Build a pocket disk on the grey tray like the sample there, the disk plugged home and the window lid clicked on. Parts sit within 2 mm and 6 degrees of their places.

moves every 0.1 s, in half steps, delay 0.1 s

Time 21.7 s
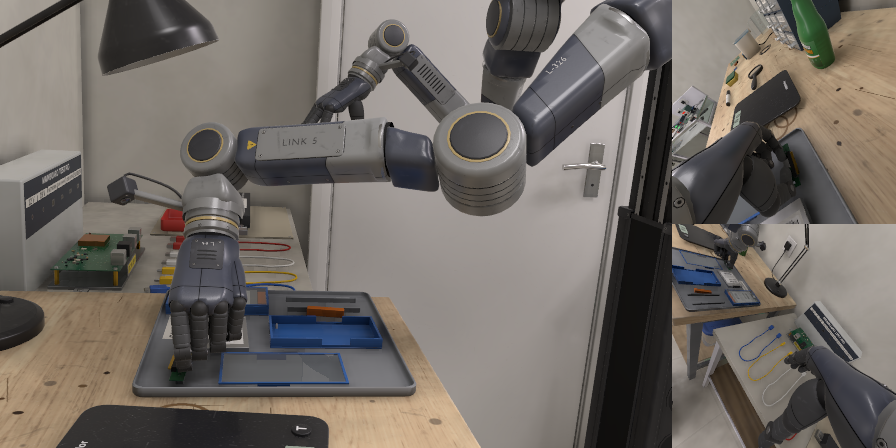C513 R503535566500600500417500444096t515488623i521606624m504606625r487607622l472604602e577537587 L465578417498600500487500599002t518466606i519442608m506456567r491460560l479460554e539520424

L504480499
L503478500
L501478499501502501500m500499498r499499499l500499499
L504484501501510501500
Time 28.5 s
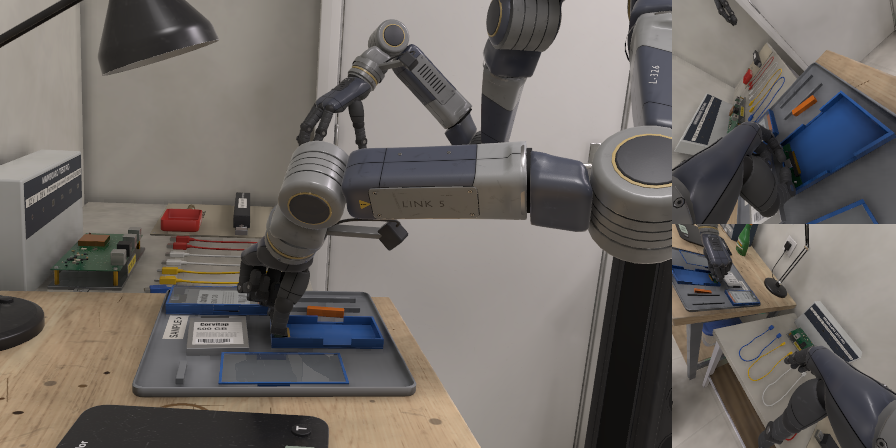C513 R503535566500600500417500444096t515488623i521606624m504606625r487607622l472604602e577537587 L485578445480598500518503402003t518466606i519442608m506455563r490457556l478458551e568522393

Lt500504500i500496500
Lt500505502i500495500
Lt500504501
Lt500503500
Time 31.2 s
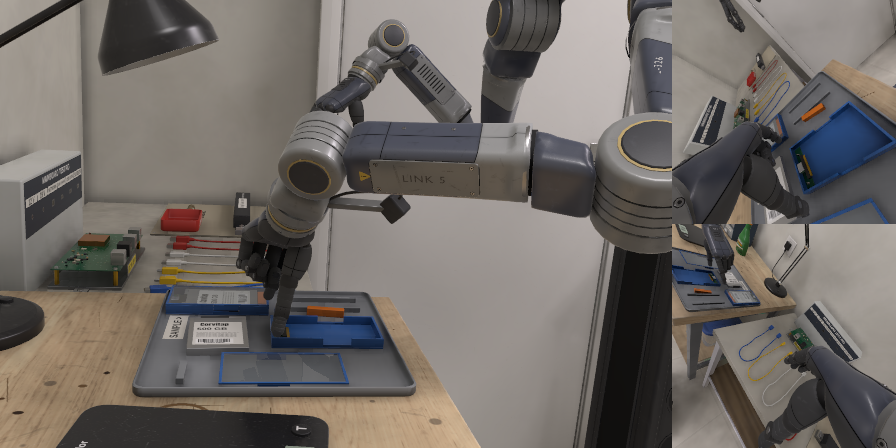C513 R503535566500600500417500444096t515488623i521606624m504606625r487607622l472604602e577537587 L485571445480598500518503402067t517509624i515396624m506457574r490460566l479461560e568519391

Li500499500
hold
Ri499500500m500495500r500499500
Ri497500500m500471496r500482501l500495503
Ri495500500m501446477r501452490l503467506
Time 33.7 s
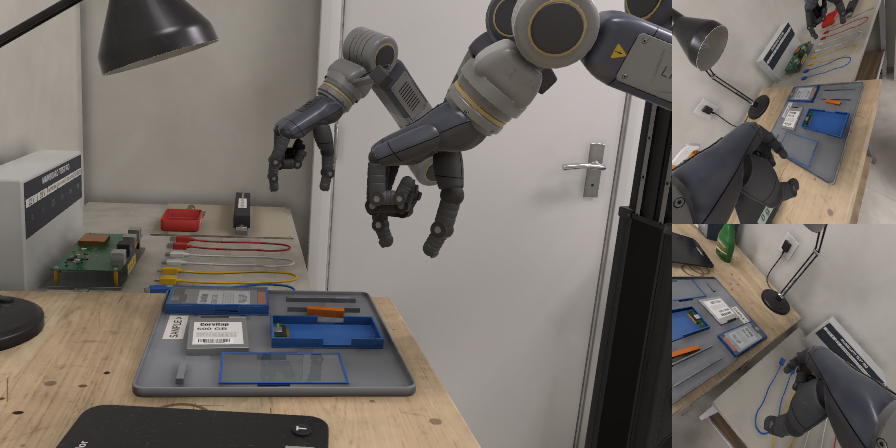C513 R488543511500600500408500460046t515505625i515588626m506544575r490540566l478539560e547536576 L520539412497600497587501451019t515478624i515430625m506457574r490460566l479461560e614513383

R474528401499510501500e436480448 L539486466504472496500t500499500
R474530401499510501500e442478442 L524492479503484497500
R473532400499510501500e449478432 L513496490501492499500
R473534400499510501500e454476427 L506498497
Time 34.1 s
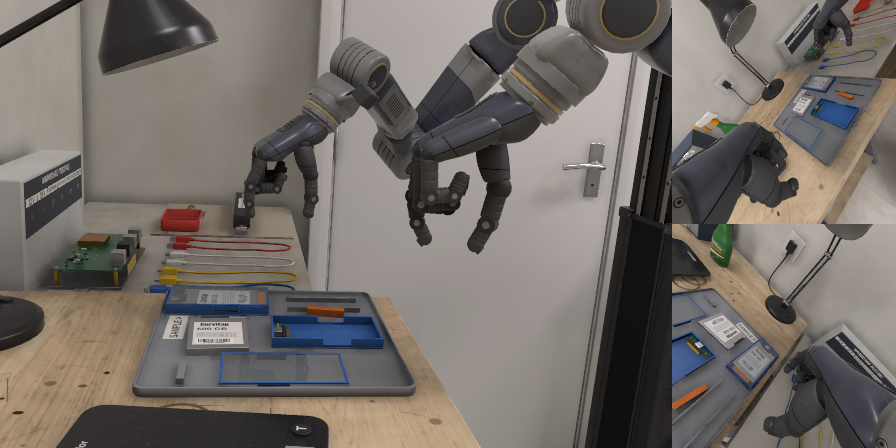C513 R482550485499600500405499468047t515504625i515589625m506544575r490540566l478539560e534532563 L529536403499600500596501472019t515477624i516430625m506457574r490460566l479461560e624513388

R474536401499510501500e460474424
R473538403499510501500
R473540403499510501500
R473542403499510501500
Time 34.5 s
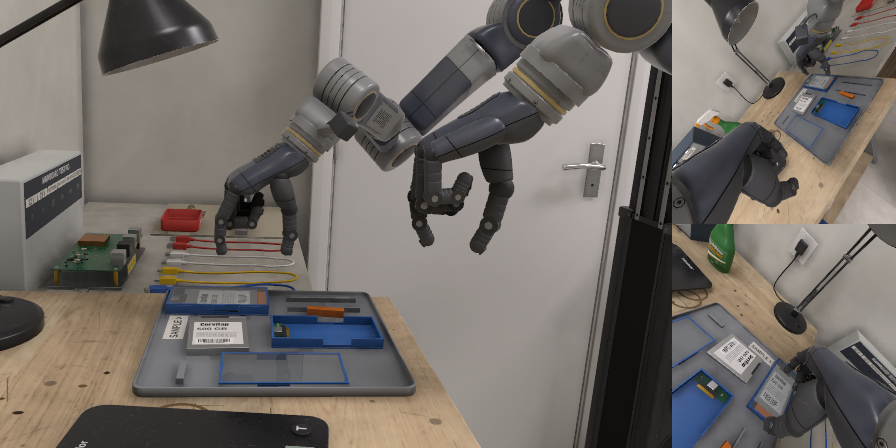C513 R476558463498600500403498475047t515504625i515589625m506544575r490540566l478539560e525526546 L529536403500600500596500473019t515477624i516430625m506457574r490460566l479461560e625513388

R474540410499510501500
R477536421499510501500t500498500i500502500
R484528445t500497500i500504500
R490520468499504501500
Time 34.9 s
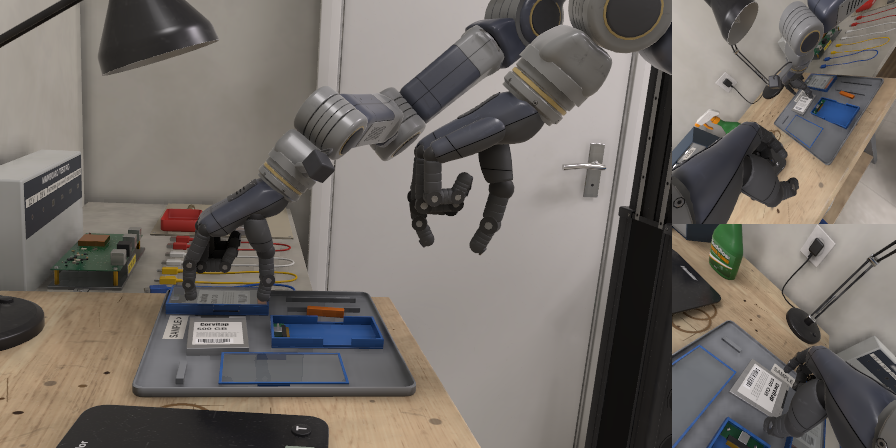C513 R471567443498600500402498482049t515503625i515590625m506544575r490540566l478539560e523519525 L529536403500600500596500473019t515477624i516430625m506457574r490460566l479461560e625513388

R494510486
R497502497
R500500503499500499500
R501500504
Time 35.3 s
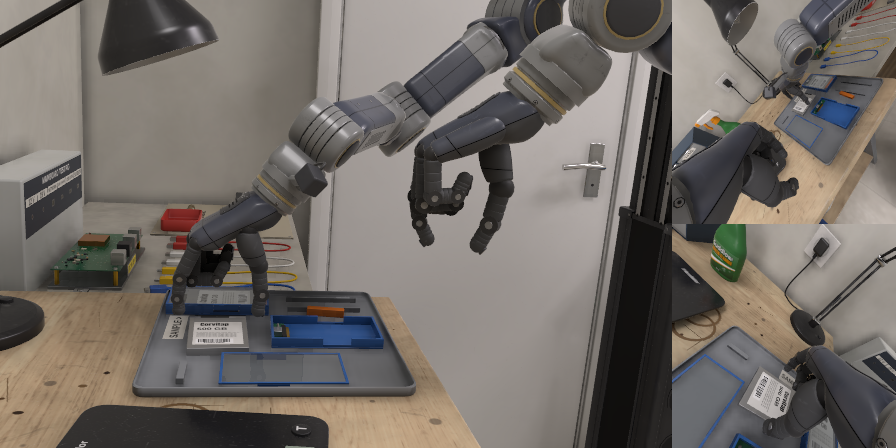C513 R469569439497600500401498483052t515501625i515593625m506544575r490540566l478539560e524516519 L529535403500600500596500473019t515477624i516430625m506457574r490460566l479461560e625513388

hold
hold
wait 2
R501498504
R500498506 L501498504
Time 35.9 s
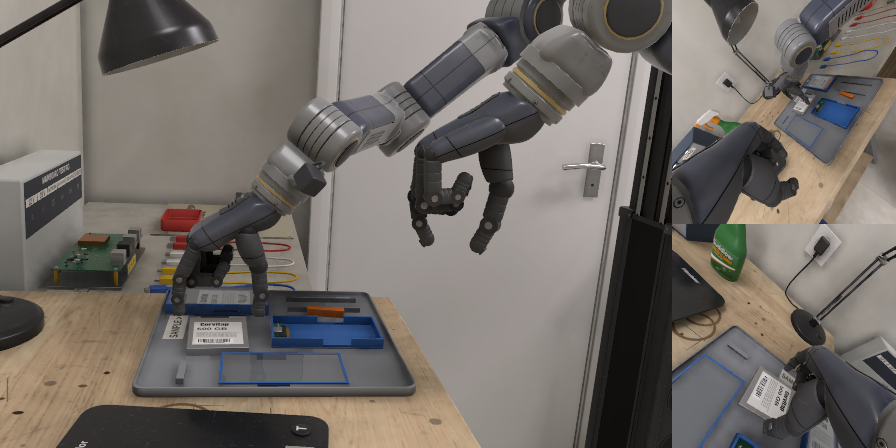C513 R469569439498600500401498483052t515501625i515593625m506544575r490540566l478539560e524516519 L529536403500600500596500473019t515477624i516430625m506457574r490460566l479461560e625513388

hold
hold
R503506503
R501516504
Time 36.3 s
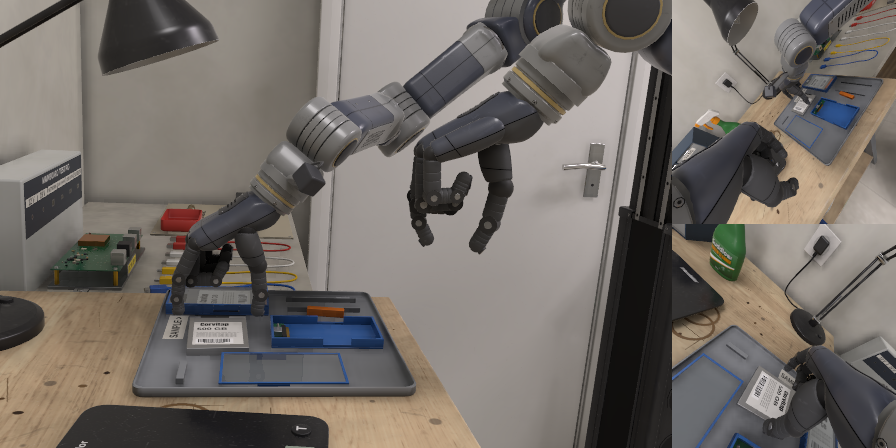C513 R469569440498600500401498483052t515501625i515593625m506544575r490540566l478539560e524517520 L529535403500600500596500473019t515477624i516430625m506457574r490460566l479461560e625513388

R501522504
R503522503
R503520503
R501516501e499496496
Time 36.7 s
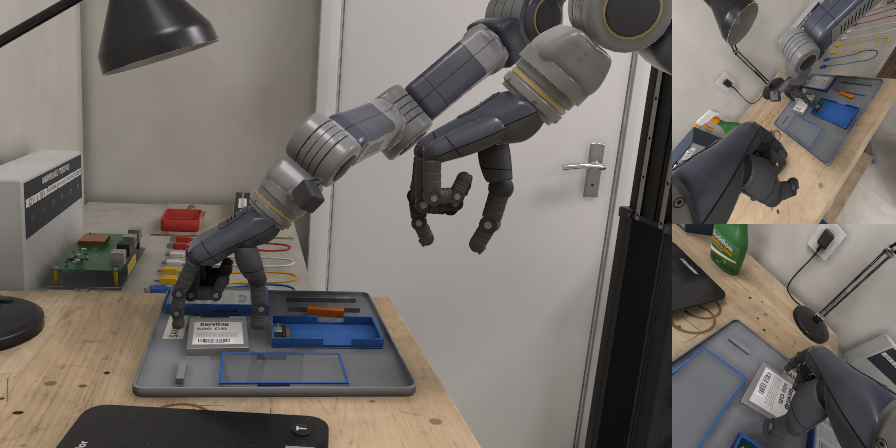C513 R469574440498600500401498483052t515501625i515593625m506544575r490540566l478539560e525518519 L529535403500600500596500473019t515477624i516430625m506457574r490460566l479461560e625513388

R501510501
R501504501
hold
hold
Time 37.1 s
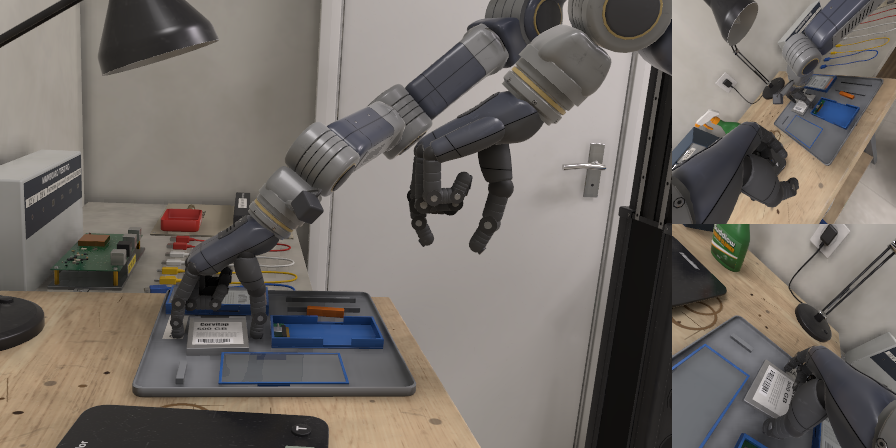C513 R469576440498600500401498483052t515501625i515593625m506544575r490540566l478539560e525517519 L529535403500600500596500473019t515477624i516430625m506457574r490460566l479461560e625513388

hold
Rt500504500i500495500
hold
Ri500495500
Rt500504500i500495500
Ri500495500
Rm500500499
Rt501513500i501487500m500500497r500501498l501500498
Rt501523498i501478498r500500497
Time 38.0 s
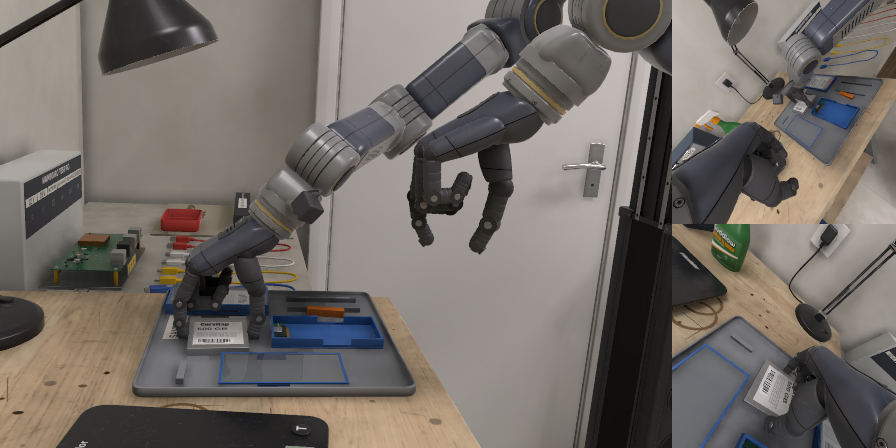C513 R469576440498600500401498483045t515505625i515587625m506544575r490540566l478539560e525517519 L529535403500600500596500473019t515477624i516430625m506457574r490460566l479461560e625513388

Rt502526498i502476498m500500497l501500497
Rt501527497i502474497m501500497r500500497
Rm501500497r500500497l501500497
Rm500500497r500500497
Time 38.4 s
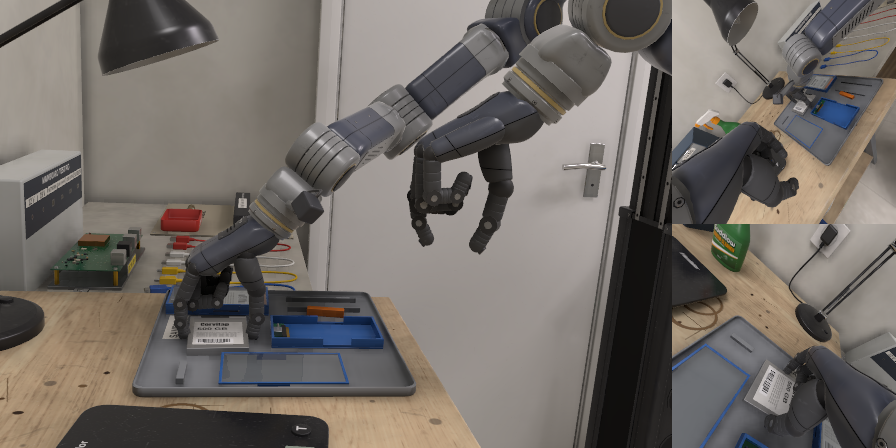C513 R469576440498600500401498483043t515507625i515586625m506544571r490540563l479539557e525517519 L529535403500600500596500473019t515477624i516430625m506457574r490460566l479461560e625513388

Rm500500497r500500497l500500498
R503494503m500500497r500500497l500500498 L499500507500502500500
R503486503 L493500513501506499500
R501476504m500500497r499501498l500501498 L480504520504514499500
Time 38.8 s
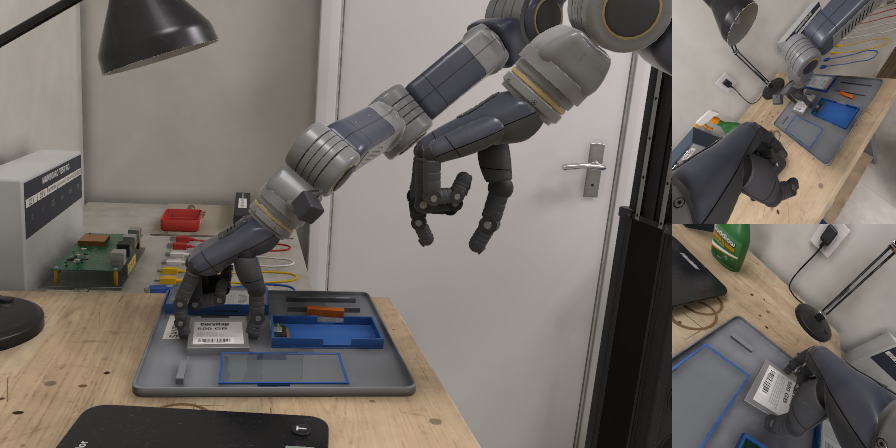C513 R469576440498600500401498483043t515507624i515586625m506544567r491540559l479539554e525517519 L529536403500600501596500472019t515477624i516430625m506457574r490460566l479461560e625513388

R500468503 L468508530507522499500
R503470503500496500500 L459514538507528499500
R510480504500488500500m500501498r500501499l500501499 L456518541507532496500e432492475
R523490506500478500500 L454520544507534496500e426492478
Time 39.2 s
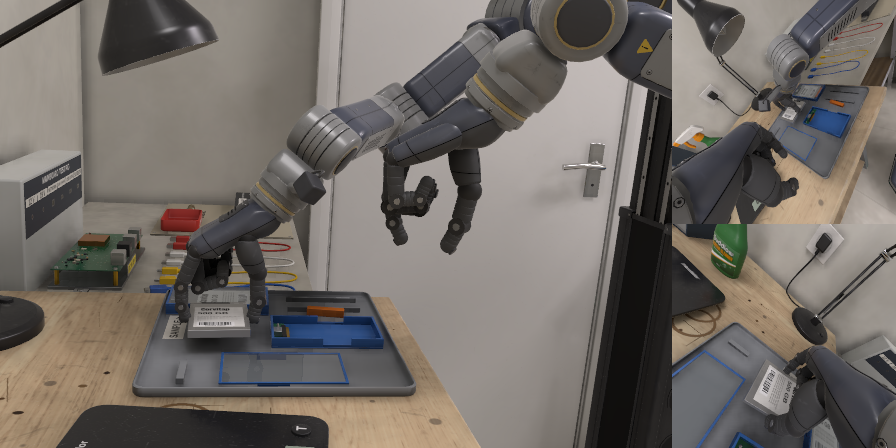C513 R469571440498600500402498482043t515507624i515586625m506544564r490541558l479540552e524517520 L522538409502600505591500458019t515477624i516430625m506457574r490460566l479461560e615513384

R534490508500464500500 L454520544508532497500e422496485
R542490511500452500500r500501499l500501499 L454522544510532496500
R545490511500448500500 L452524543508534494500
R545492511500446500500e500514551 L451528544506534494500
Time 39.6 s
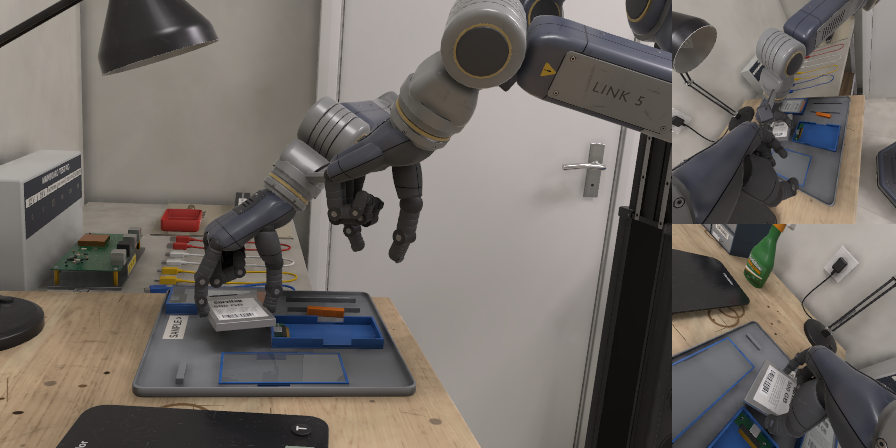C513 R474569441498600500407498462043t515507624i515586625m506545563r490541557l478541551e523521529 L512542417507599510579501439019t515477624i516430625m506457574r490460566l479461560e599512380

R545494511500444500500e497508548 L451530544506532494500
R547496510499444499500e499508544 L454532544507532493500
R547496510499444499500e500504537 L454534544507532493500
R548498511500444500500e497500531 L452536543504532493500
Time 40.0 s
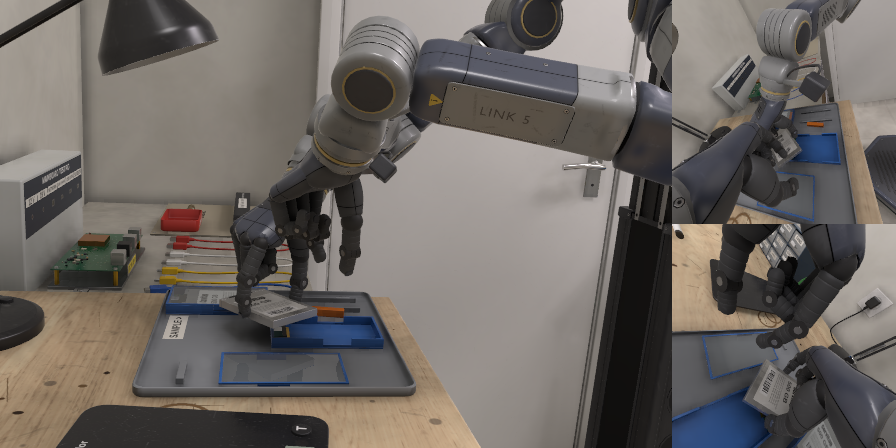C513 R485568443498600499435498424043t515507624i515586625m506545563r490542556l478542551e523524540 L500550427516598513558501419019t515477624i516430625m506457574r490460566l479461560e579511381

R547500513500444500500 L452538543504534493500
R561492498499440501500 L446544551503532492500i498495501
R576482486497436506500 L439552555501530490500i497482503m499498502
R559480486499440510500 L454554564500532489500i495469506
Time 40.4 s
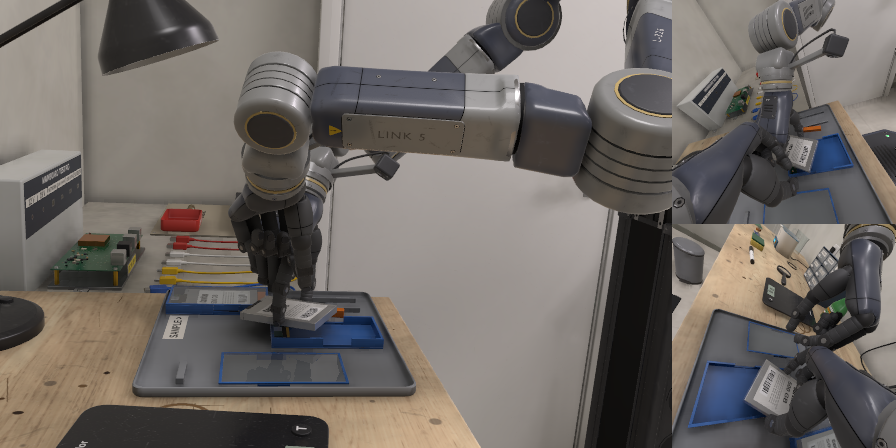C513 R491571448503600499463500407043t515507624i515586625m506545563r490542556l478542551e524525548 L492556433523597512538503408008t515477624i519451620m507457573r490460566l479461560e559509388

R542492494506446508500 L465548558499530490500i496474502
R531506506507460504500 L470532533496522493500t500504500i499491500
R521504507504474501500 L480520520496514496500i501500500
R513502504503486500500 L492510511497506500500i501505500
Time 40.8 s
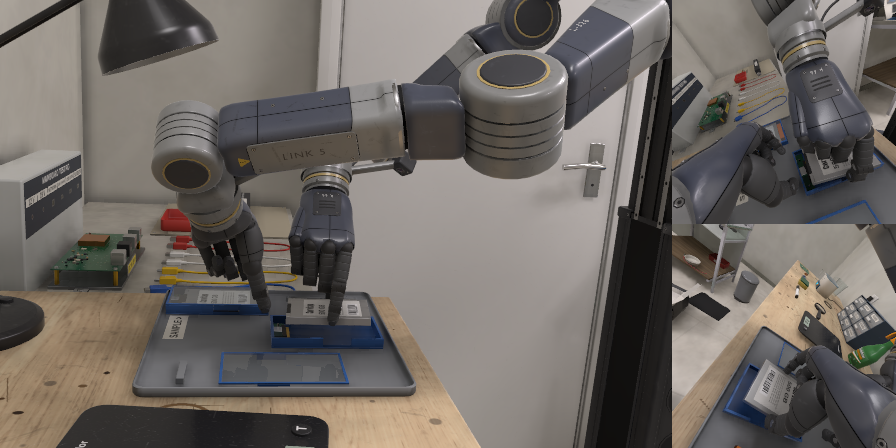C513 R503569447500600497505497400043t515507624i515586626m506545563r490542556l478542551e523524548 L480567444533594508516503401024t515477624i514421625m506456574r490459566l479461560e539506406

R507500501503494500500 L499502504499502501500
hold
L503498500500500500500
hold
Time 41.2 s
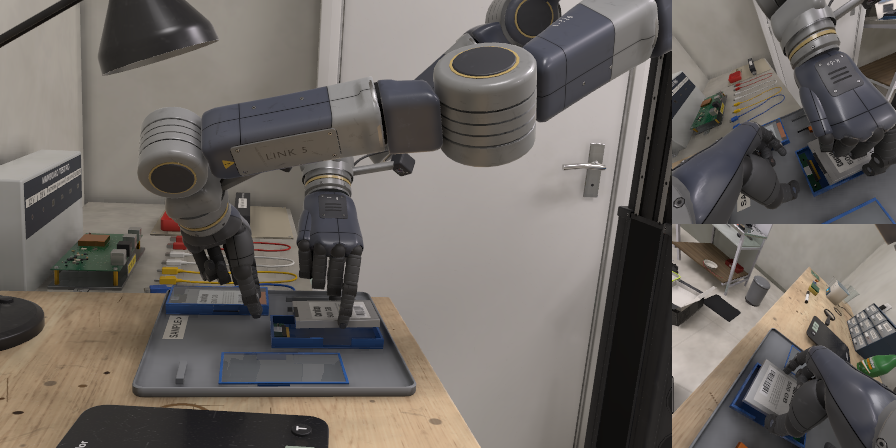C513 R505570447500600498512498401043t515507624i515586626m506545563r490542556l478542551e522524547 L479568445533594506512502401025t515481624i515425625m506456574r490459566l479461560e536505410

hold
hold
R501504507487500501500 L508510503
R503510511479500502500 L511522503
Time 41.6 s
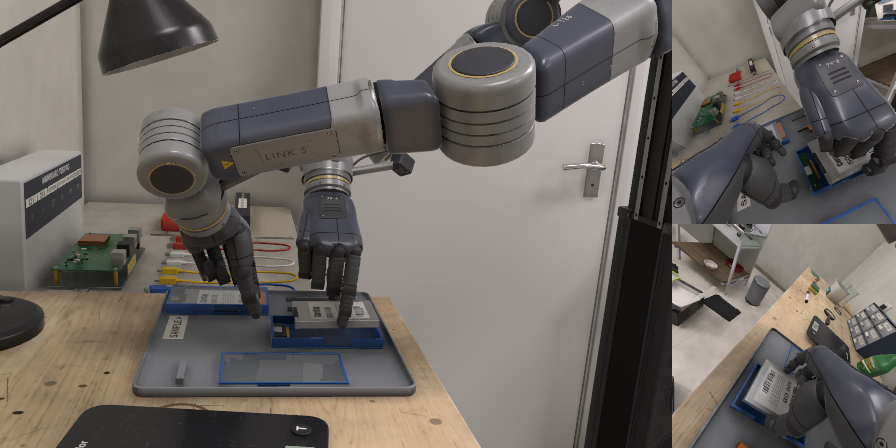C513 R505570447500600498512498401043t515507624i515586626m506545563r490542556l478542551e522524547 L479568445534594506512502401025t515481624i515425625m506456574r490459566l479461560e536505410

R504512510483502500500e523522525 L513524504
R501508504492500500500 L510518504
R501508501497500500500 L507510501
L504504501
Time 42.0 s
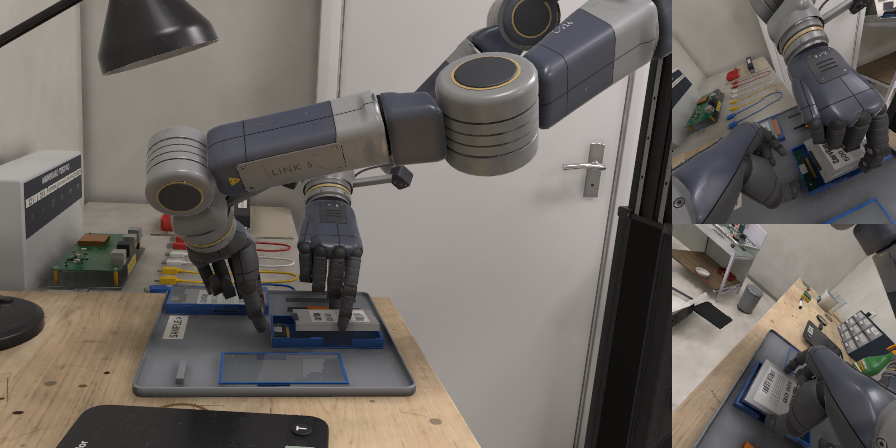C513 R505572448500599487512487402043t515507624i515586626m506545563r490542556l478542551e527528552 L481573446534594506512502401025t515481624i515425625m506456574r490459566l479461560e537507410

R501500504 L504506501
R501498507 L507508501
R501500507 L507508501
L507506501
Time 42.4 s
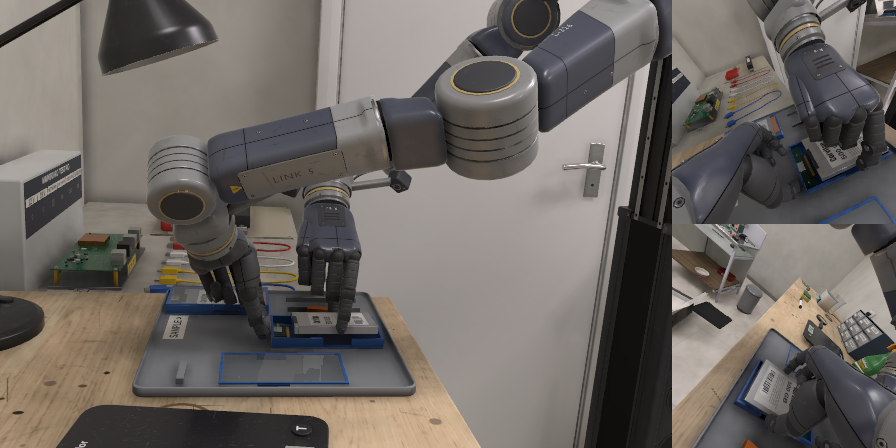C513 R505573448500599487511487402043t515507624i515586626m506545563r490542556l478542551e528529553 L481575446534594506512502401025t515481624i515425625m506456574r490459566l479461560e537508411

R503502503504500501500 L506504503
R501502501510500501500
R501504499511500500500
R501506499510500501500
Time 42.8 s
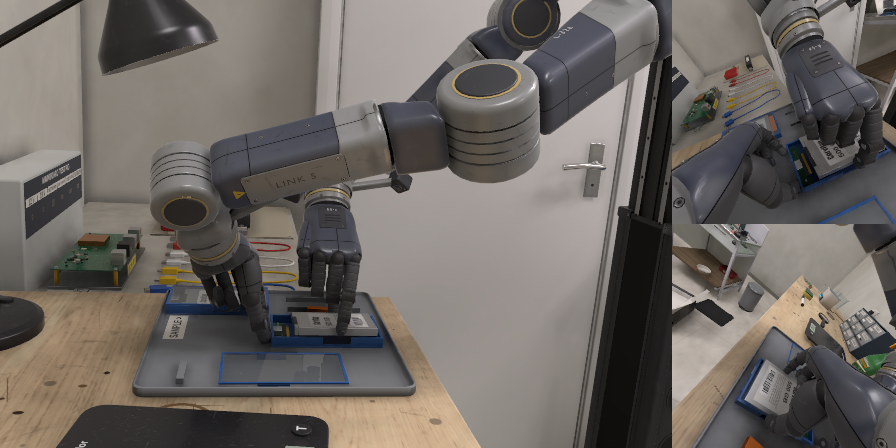C513 R505574449499600490511490401043t515507624i515586626m506545563r490542556l478542551e527528552 L482576446534594506512502401025t515481624i515425625m506456574r490459566l479461560e537509411

R503508500507500501500
R503506500504500501500
R504502501503500500500
hold
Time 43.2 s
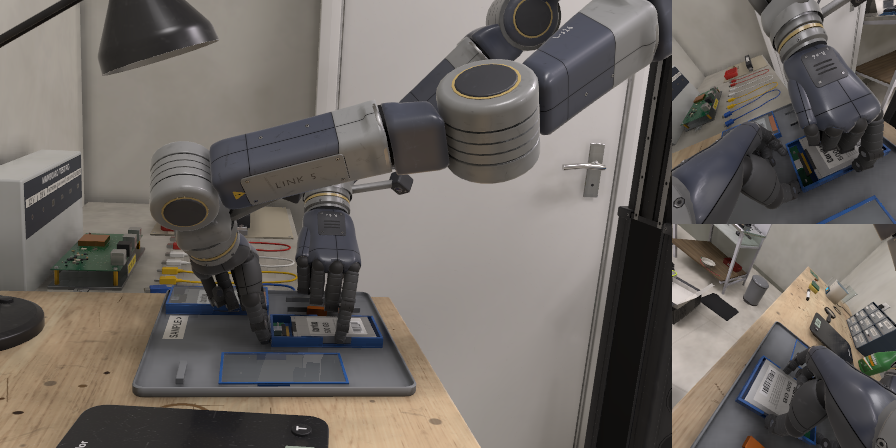C513 R505576449499600496512496401043t515507624i515586626m506545563r490542556l478542551e525526549 L481576446534594506512502401025t515481624i515425625m506456574r490459566l479461560e537509411

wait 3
R503498500
hold
L503498500
hold
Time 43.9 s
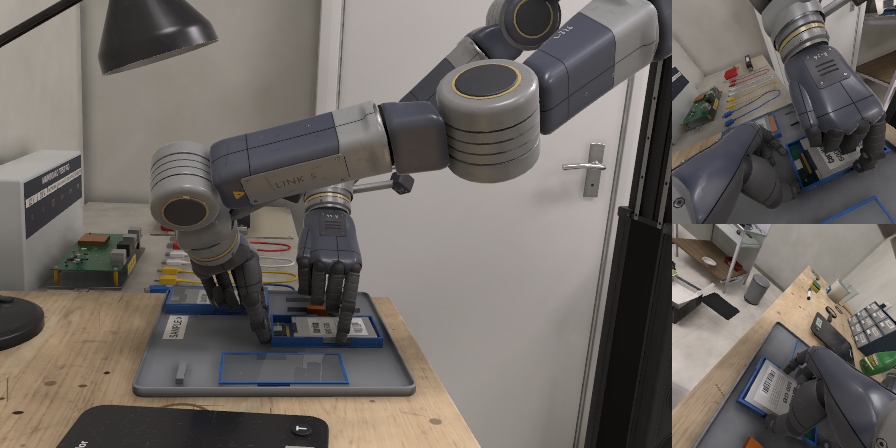C513 R505576449499600497512497401043t514507624i515586626m506545563r490542556l478542551e525526549 L482576446534594506512502401025t515481624i515425625m506456574r490459566l479461560e537509411

hold
hold
R499500501t502530496i502470495r500501500
R494500500t503531495i503469494 L504498501
R492500500t502532495i503468494
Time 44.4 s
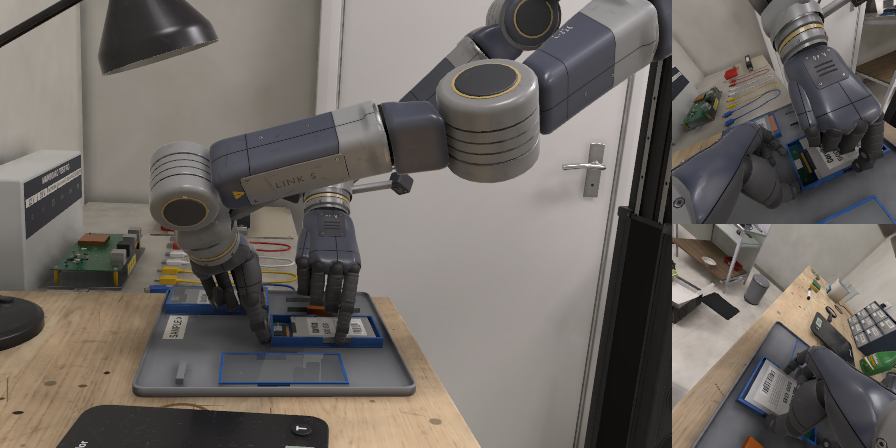C513 R504576449499600497512497401043t515507624i514585625m506545563r490542556l478542551e525526549 L481576446534594506512502401025t515481624i515425625m506456574r490459566l479461560e537509411

R490500499 L506498503
R489500500i503469495 L508498503
R489500500 L510498501
R489500500 L513500501
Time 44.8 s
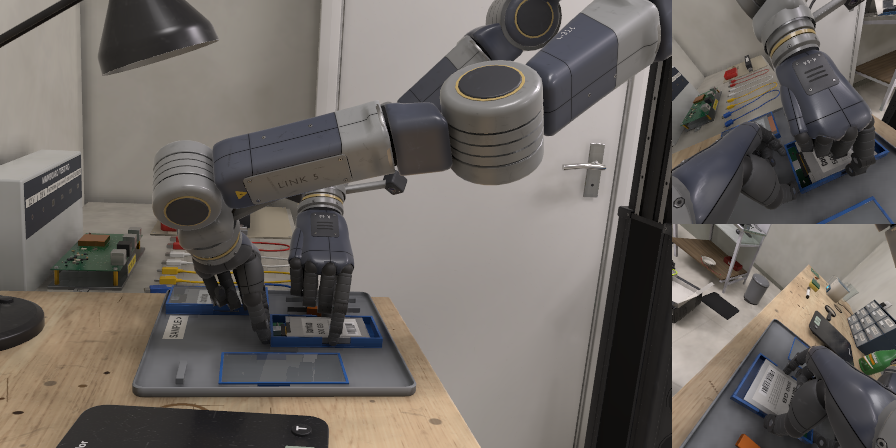C513 R502576448499600497512497401043t516506624i516585625m506545563r490543556l478542551e524525548 L482576446533594506512502401025t514481624i515425625m506456574r490459566l479461560e538509410

R486500500 L514500503
R483500500 L514500503e501496493
R480500500t496532495 L516502501t505500500e500496494
R482500501 L517502503t506500501i502502501e501502499
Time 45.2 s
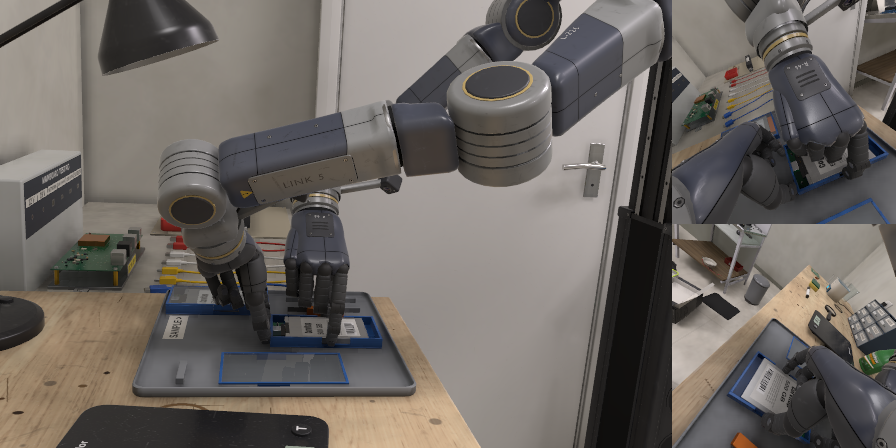C513 R501576448500600497512497401043t520506624i518585626m506545563r490543556l478542551e523525547 L483576446532594506513502401025t511480624i514425625m506456574r490459566l479461560e539509408

R483500503 Le501506501
Rt492532495 Lt508501501
Rt496532495 Lt509501501i503503500
Lt510501501
Lt511501501
hold
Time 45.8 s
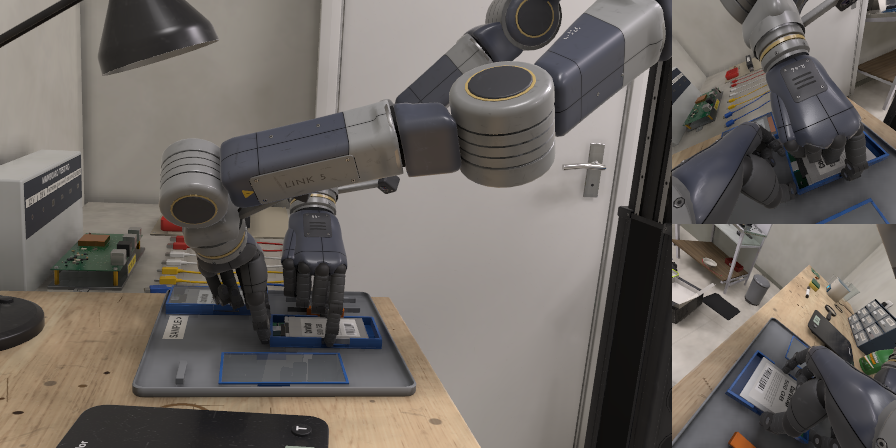C513 R501576448500600497513497401043t523507624i518585626m506545563r490543556l478542551e523524546 L483576446532595506513502401025t511480624i514425626m506457574r490459566l479461560e540509408

Lt512501500i503503499
Lt513501500i504503499
R492500503 L513502501
R496498504 L508500503t514500500i504504500
R500498506 L506500503t509499500i502502500
R503500506t497524498i500476497 L504500501t503494500i500504500m501500499r500500499l500500499
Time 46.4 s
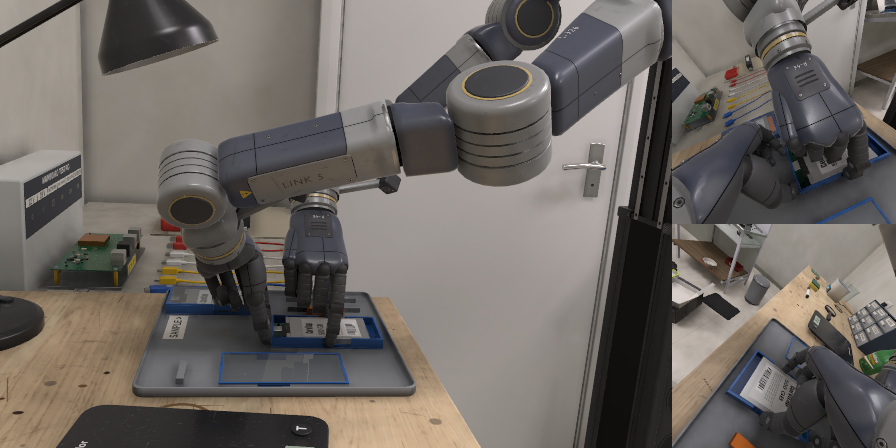C513 R501576448500600497512497401043t522507624i518585626m506545563r490543556l478542551e523524547 L482576446532594506513501401026t514482624i516425625m506456574r490459566l479461560e539509408

Rt500508500i500492500 L504498501t501489499i499508499m501500497r500500497l500500497
Rt503499500i501500500 Lt501487498i500510499l501500497
Rt502498500i501502500 Lt501493499i500506499m500500497r500500497
Rt501497500i500503500 Lt501499500i500501500m500500497r500500497l501499498
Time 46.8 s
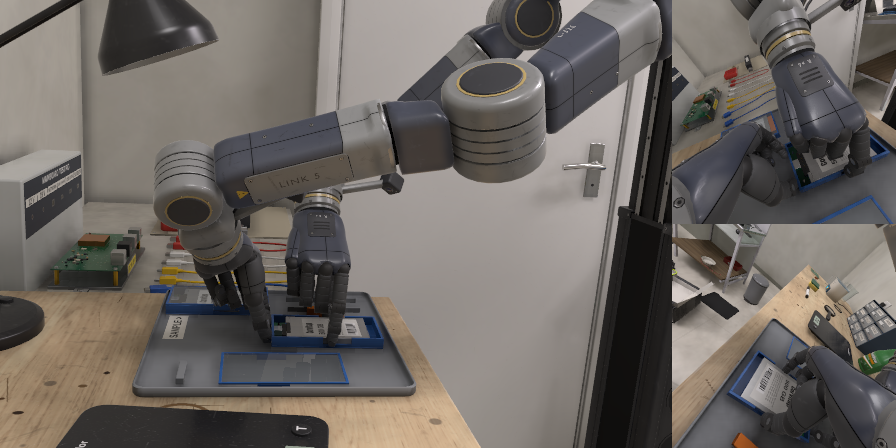C513 R501576448499600497512497401045t521506624i518587626m506545563r490543556l478542551e524525547 L482576445533594506512502401015t515474624i516432625m507456572r490460564l479461557e538508409

Rt500496500i500503500 Lt500504500i499497500m500500497l500500498
Rt496493500i498507500m500499505r500499502l500499504 Lt500505501i499496501m500500497r500500497l500500498
Rt495495500i498505500m500499506r500498506l500499503 Li499495501r499499498l500499499
Rt495498500m500500506r500499504l501498506 Lt501504501m500500501r499499500l500499500
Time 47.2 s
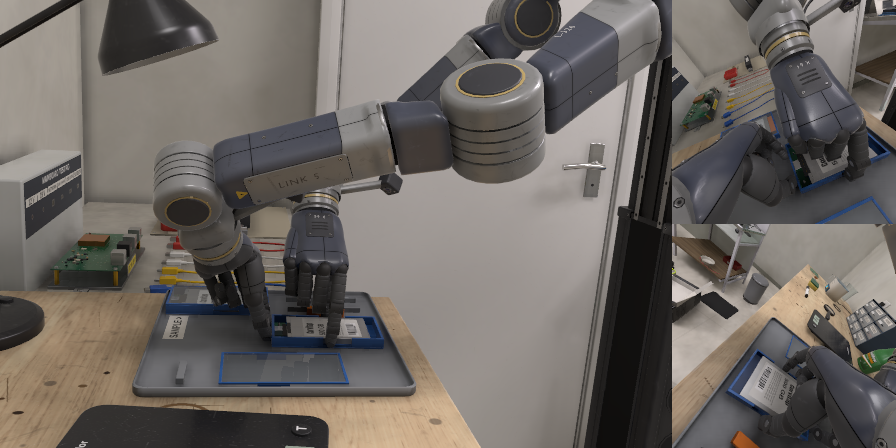C513 R501576448499600497511497401052t522501625i518591626m506545563r490543556l478541551e524525547 L482576446534594506512502401015t514474623i516432625m507456568r491460561l479461555e538508410

Rt496500500i499500500m500500506r500499503l500500503 Li500497500r500500502l500500502
Ri499500500m500500505r500500502l500500503 L501498501t501503500m500500503
R503494500m500499504l500500502 L499494501t501504500i500497500m500500506r500500502
R501490501r500500502 L494488500t501504500r500500502l500500502
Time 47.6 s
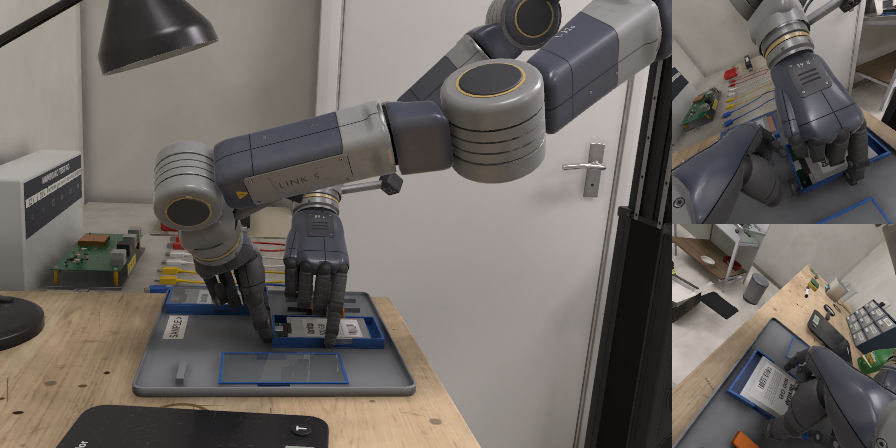C513 R501576448499600497511497401055t517499625i516594626m506544571r490541561l478540556e524525548 L482576446534594506512502401020t515477624i515428625m507456569r490459562l479460556e538508410

R503482503m500500501r500500502 L492478500
R503476503m500500501l500500501 L493472501t500501500r500500502l500500502
R501474501r500500502 L496470501r500500502
R501476501t499501500 L500472500l500500501
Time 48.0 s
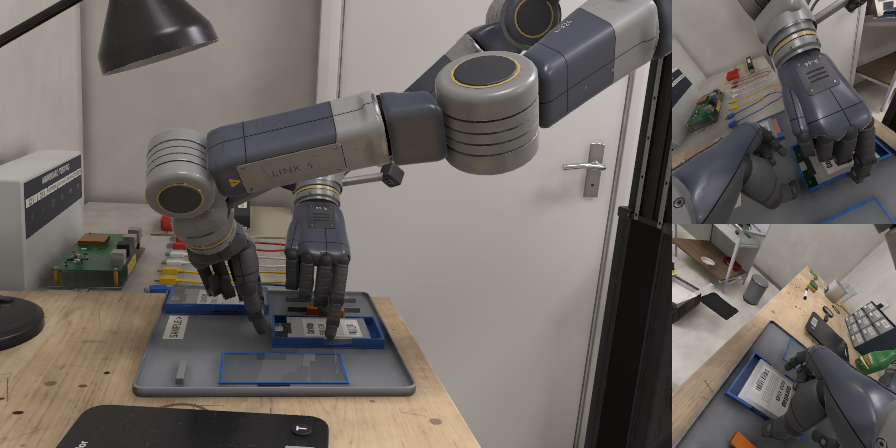C513 R501573448499600497512497401055t516499625i515595626m506544574r490541564l478540558e523524548 L480572445534594506512502401025t515481624i515426625m507456575r490459564l478460558e537506410

R501480501 L500478500
R501486501r500499501l501499501 L500484500
R501492501e492492500 L501490501l501501501
L503494503
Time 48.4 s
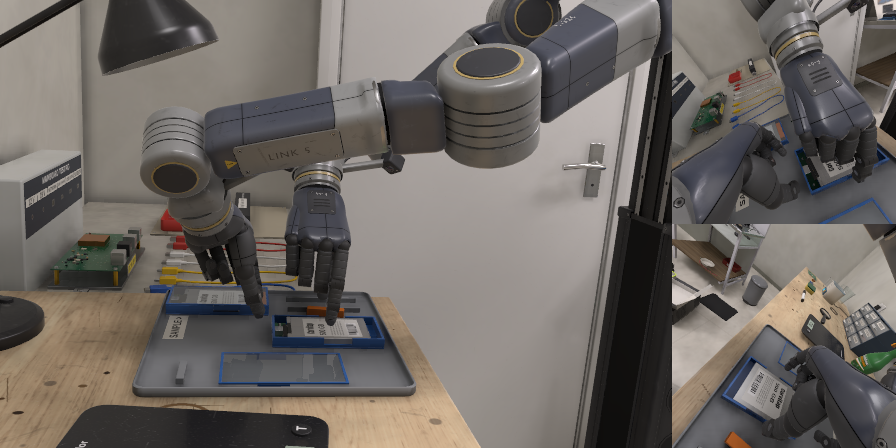C513 R501568448499600497512497401054t515499624i515595626m506543574r490541565l478540559e522523548 L480568445534594506512502401025t515481624i515426625m507456575r490459565l478460559e537505409

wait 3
Rt500499500
Rt500497500i500503500
Rt500493500i500507499
Rt500491499i500510498
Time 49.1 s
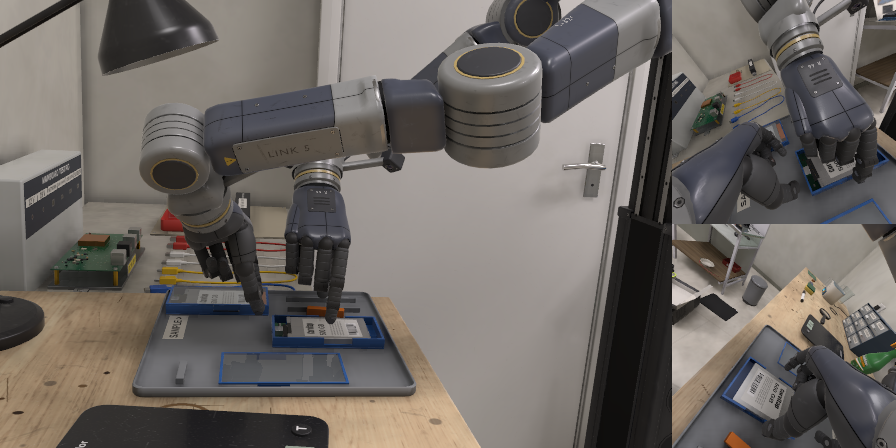C513 R501568448499600497511497401055t515499624i515595626m506543574r490540566l479539560e521522548 L479567445534594506512502401025t515481624i515426625m507456575r490459566l479461560e537505409

Rt500492498
hold
hold
hold
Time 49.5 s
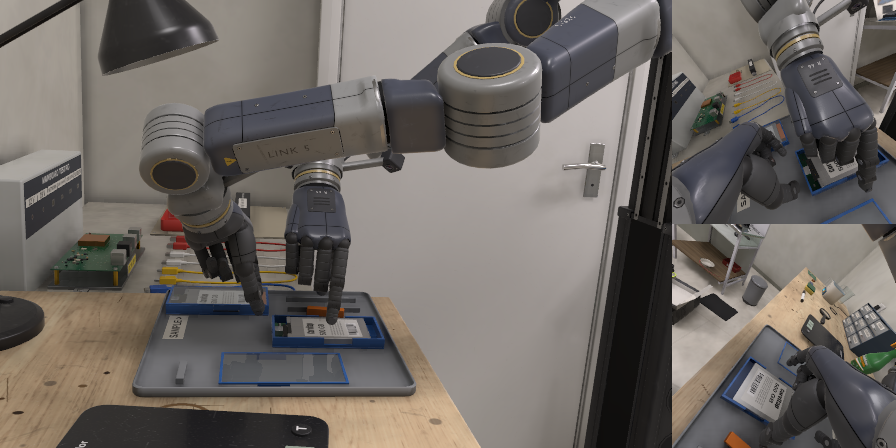C513 R501568448499600497511497401070t515489623i515605624m506543574r490540566l479539560e521522548 L479567445534594506512502401025t515481624i515426625m507456575r490459566l479461560e537505409

hold
R503496503t500513502i500488502 L507486487499492501500
R503494506t501517500i500483498 L514472472497480506500
R501494510501502501500t500517496i500484496 L522458449497466511500e573506415
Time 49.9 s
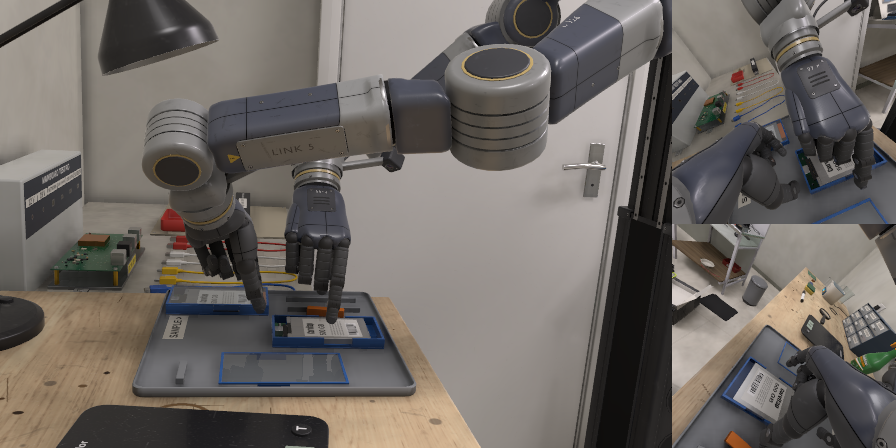C513 R501568448499600497512497401062t515494624i515599625m506543574r490540566l479539560e521522548 L480565443533594507517501401025t515481624i515426625m507456575r490459566l479461560e538505407

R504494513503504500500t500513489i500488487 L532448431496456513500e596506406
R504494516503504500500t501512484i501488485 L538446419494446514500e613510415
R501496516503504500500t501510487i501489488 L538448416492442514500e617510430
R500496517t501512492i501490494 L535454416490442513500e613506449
